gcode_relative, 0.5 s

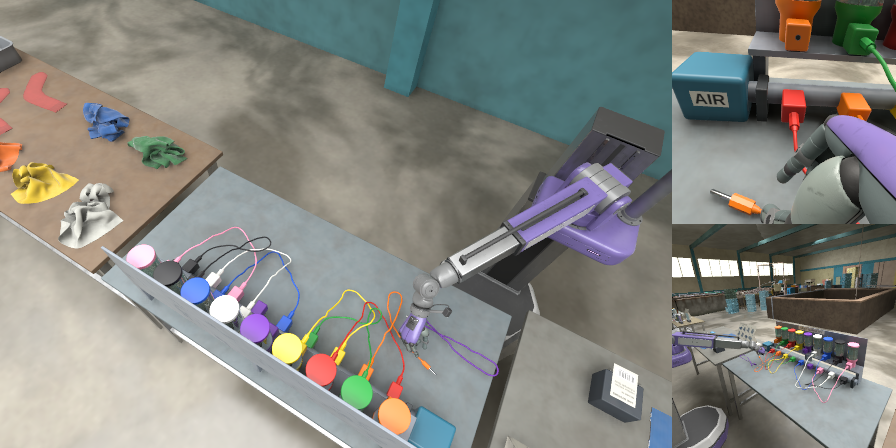R 741 -248 70, 8 53 -85, 96 -27 -7, 8, tips 15 28 122, 15 67 123, 7 36 86, -8 32 78, -18 32 70. Base. Camera 1222 -362 1309, -50 -26 -83, -54 84 6

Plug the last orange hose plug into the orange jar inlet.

G91 G1 X7.5 Y23.9 Z-27.2 A0.3 B-0.4 C1.3 S8.5
